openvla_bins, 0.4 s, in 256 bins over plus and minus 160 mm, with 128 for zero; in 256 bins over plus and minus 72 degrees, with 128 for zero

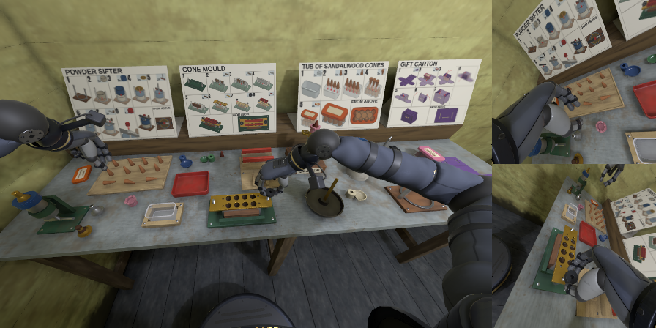R 78 89 530, 0 71 71, -98 -12 12, 22, tips 15 26 124, 24 64 125, 6 64 125, -10 41 58, -21 41 53. L -422 -5 488, 0 71 71, 42 64 -64, 22, tips 15 -29 124, 24 -65 126, 6 -66 125, -10 -40 66, -21 -39 59. Base. Camera 550, 0 -71 -70

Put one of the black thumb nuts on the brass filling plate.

124 129 132 128 128 128 20 128 128 128 128 128 128 128 128 128 128 129 128 128 128 128 128 128 128 128 128 128 59 128 128 128 128 128 128 128 128 128 128 128 128 128 128 128 128 128 128
